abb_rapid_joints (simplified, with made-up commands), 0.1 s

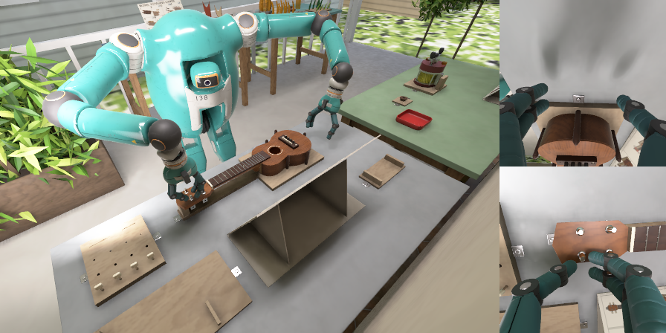R joints 73 62 -61 90 90 -88 -51, 491 -256 98, -7 8 -99, -7 99 8, 14, tips 0 -16 145, 12 15 146, -12 15 146. L joints 63 85 -69 101 -75 62 28, 427 344 56, 1 -28 -96, 100 5 -1, 89, tips 0 54 145, 12 -53 147, -12 -53 147. Torso joints 478. Base. Camera 995 -347 646, -63 38 -68, 54 84 -3
T_ROB_R: MoveAbsJ [72.9,61.7,-60.9,90.0,90.1,-88.4,-51.5], v10, fine, tool0;
T_ROB_R: g_MoveTo 14.1;
T_ROB_R: Set_thumb [0.0,-16.1,145.1];
T_ROB_R: Set_index [11.5,15.3,146.3];
T_ROB_R: Set_middle [-11.5,14.8,146.5];
T_ROB_L: MoveAbsJ [62.9,84.5,-69.4,100.8,-75.3,62.3,28.0], v10, fine, tool0;
T_ROB_L: g_MoveTo 89.5;
T_ROB_L: Set_thumb [0.0,53.8,145.3];
T_ROB_L: Set_index [11.5,-52.9,146.7];
T_ROB_L: Set_middle [-11.5,-52.6,146.6];
Set_torso [478.1];
Set_base [0.0,0.0,0.0];

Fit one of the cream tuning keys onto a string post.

T_ROB_R: MoveAbsJ [73.2,64.3,-59.4,92.8,90.2,-87.8,-45.5], v150, fine, tool0;
T_ROB_R: g_MoveTo 20.8;
T_ROB_R: Set_thumb [0.0,-19.4,145.1];
T_ROB_R: Set_index [11.5,18.7,146.3];
T_ROB_R: Set_middle [-11.5,18.8,146.4];
T_ROB_L: MoveAbsJ [63.0,84.6,-69.3,101.0,-75.3,62.3,28.1], v10, fine, tool0;
T_ROB_L: g_MoveTo 89.3;
T_ROB_L: Set_index [11.5,-52.9,146.9];
T_ROB_L: Set_middle [-11.5,-53.0,146.8];
Set_base [0.0,-0.1,0.0];
